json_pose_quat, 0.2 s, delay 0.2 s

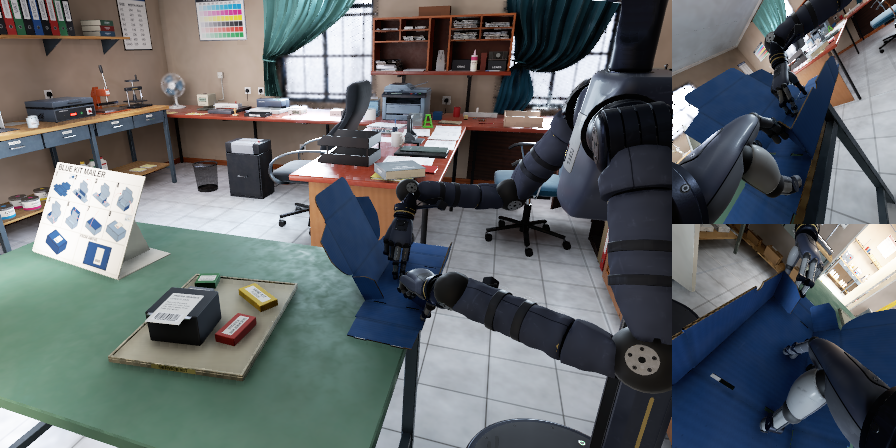R 489 -93 835, 2 3 -100, -3 100 3, 96, tips 15 -12 122, 23 105 125, 6 106 125, -10 41 66, -21 39 60. L 405 121 857, 25 -34 -91, -52 74 -42, 59, tips 15 -10 124, 23 -83 125, 6 -85 125, -10 -40 66, -22 -39 60. Base. Camera 258 1043 1425, 33 -87 -37, -94 -35 -1
{"right": {"position": [0.489, -0.093, 0.835], "rotation": [0.009, -0.017, 1.000, 0.015], "gripper": 0.096, "thumb": [0.015, -0.012, 0.122], "index": [0.023, 0.105, 0.125], "middle": [0.006, 0.106, 0.125], "ring": [-0.010, 0.041, 0.066], "little": [-0.021, 0.039, 0.060]}, "left": {"position": [0.405, 0.121, 0.857], "rotation": [0.067, -0.296, 0.930, -0.206], "gripper": 0.059, "thumb": [0.015, -0.010, 0.124], "index": [0.023, -0.083, 0.125], "middle": [0.006, -0.085, 0.125], "ring": [-0.010, -0.040, 0.066], "little": [-0.022, -0.039, 0.060]}, "base": [0.000, 0.000, 0.000]}

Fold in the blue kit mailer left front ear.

{"right": {"position": [0.486, -0.095, 0.823], "rotation": [0.000, -0.022, 1.000, 0.007], "gripper": 0.088, "thumb": [0.013, -0.007, 0.123], "middle": [0.008, 0.100, 0.127], "ring": [-0.010, 0.041, 0.067]}, "left": {"position": [0.406, 0.121, 0.856], "rotation": [0.068, -0.296, 0.930, -0.206], "gripper": 0.061, "thumb": [0.015, -0.009, 0.124], "index": [0.024, -0.085, 0.125], "little": [-0.021, -0.039, 0.060]}}
